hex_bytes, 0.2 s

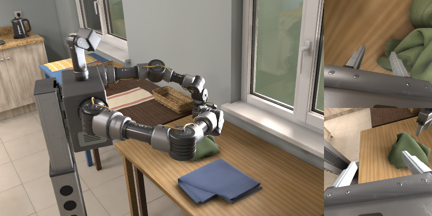R 66 826 1466, -48 50 72, 84 0 55, 110. L 151 1005 1830, 0 100 1, -49 1 -87, 60. Base. Camera 1836, -3 43 90, 100 8 0

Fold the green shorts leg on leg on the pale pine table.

80080080080080080000080480E8497EF8167F2744800800800
